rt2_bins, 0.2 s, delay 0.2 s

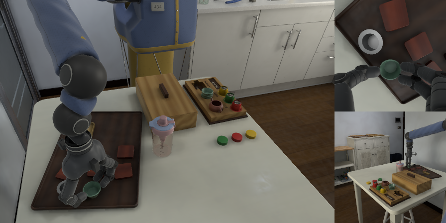R 949 -504 29, 0 1 -100, -57 82 1, 40, tips 0 -33 159, 15 30 160, -15 28 160. Camera 1389 -462 636, -73 29 -62, 34 94 3

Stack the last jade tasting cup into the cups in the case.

0 123 136 157 128 128 127 217 128 129 128 128 127 128 128 127 128
